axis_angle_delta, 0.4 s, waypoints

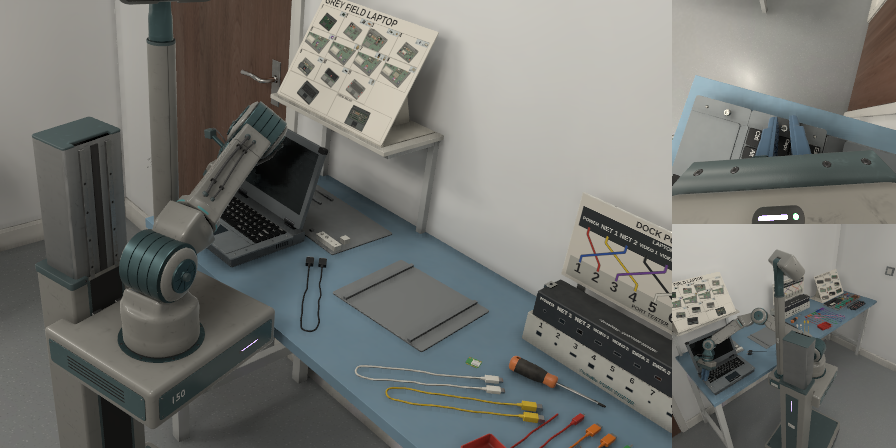R -335 558 52, -47 -4 -88, -10 99 0, 14. Base. Camera 963 -824 1013, -47 74 -48, 82 57 8

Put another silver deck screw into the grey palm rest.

position: 0.7 -0.1 1.7; rotation: 0.00 0.00 -1.00 0.8; gripper: 2.0
base: 0.0 0.0 0.0
